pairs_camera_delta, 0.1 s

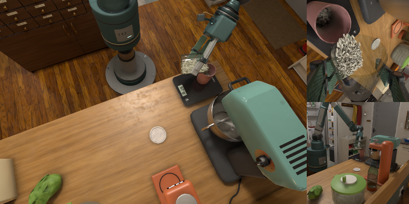R 175 -156 731, -45 76 48, -3 52 -85, 86. Camera 806, 1 -32 -95

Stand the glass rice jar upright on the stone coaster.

position x=-13 y=+9 z=-5 rotation rx=+0.0 ry=+8.4 rz=-3.4 grip=-10
